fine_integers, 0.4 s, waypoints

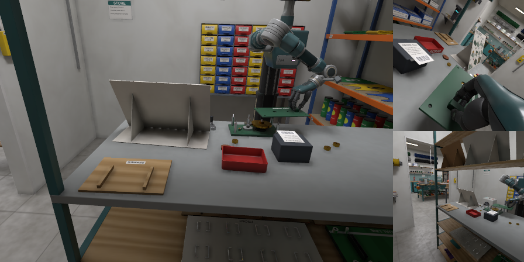R 478 -57 128, 11 -22 -97, 19 -95 23, 10, tips 15 37 123, 21 63 126, 2 60 125, -10 43 56, -22 42 51. Base. Camera 1533 -607 455, -92 6 -39, 5 100 2
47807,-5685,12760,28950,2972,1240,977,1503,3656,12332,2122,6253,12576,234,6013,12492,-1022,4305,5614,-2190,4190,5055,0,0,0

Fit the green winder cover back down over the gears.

47953,-12977,12906,28851,549,890,0,1604,6356,11132,2004,4202,11754,481,4396,11508,-1056,4252,5582,-2153,4189,5047,-2,-17,-2
